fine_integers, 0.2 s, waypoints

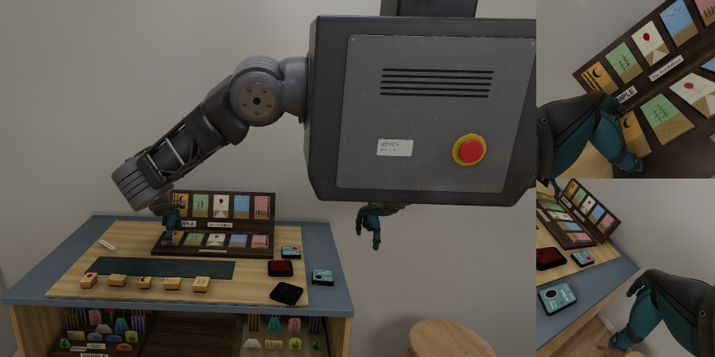R 394 -60 123, -1 0 -100, 94 34 -1, 53, tips 15 0 124, 15 93 125, 6 44 74, -10 40 66. L 526 568 39, 0 0 -100, -100 -2 0, 80, tips 15 0 125, 24 -95 126, 7 -95 125, -10 -42 56. Base. Camera -620 209 652, 95 3 -33, 4 -100 2
39350,-6040,12269,-18040,-25576,64,5322,1517,20,12449,1521,9329,12535,633,4357,7448,-1000,4049,6638,52556,56811,3939,-22436,21978,-10,7999,1545,12,12453,2392,-9470,12559,658,-9505,12528,-997,-4222,5590,0,0,0

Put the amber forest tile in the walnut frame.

39372,-6007,12275,-18040,-25578,56,5332,1508,-8,12446,1516,9334,12531,635,4404,7372,-1001,4043,6646,52567,56912,3739,-22431,21966,2,6564,1512,-879,12501,2367,-8943,12624,640,-9104,12529,-995,-4225,5582,-1,2,-1
